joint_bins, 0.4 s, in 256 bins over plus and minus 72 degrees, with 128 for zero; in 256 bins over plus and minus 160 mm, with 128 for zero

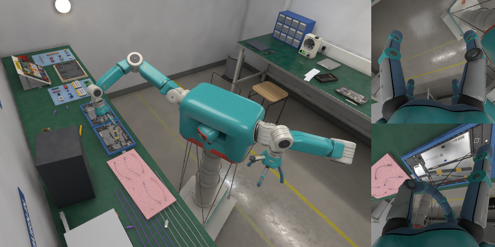R joints 28 115 -49 93 -50 71 -12, 318 -586 143, 1 25 -97, -100 2 0, 0, tips 0 -4 111, 89 0 115, 0 5 111, -84 0 117. L joints 116 102 -75 130 -51 103 -33, 271 341 339, 0 0 -100, 0 -100 0, 126, tips 0 73 123, 73 0 123, 0 -73 123, -73 0 123. Torso joints 405. Base. Camera 1032 364 1181, -65 -37 -67, -55 84 7

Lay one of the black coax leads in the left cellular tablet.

126 128 125 125 130 126 122 0 128 128 128 128 128 128 128 128 128 128 128 128 128 128 128 128 128 128 128 255 128 128 128 128 128 128 128 128 128 128 128 128 128 128 128 128
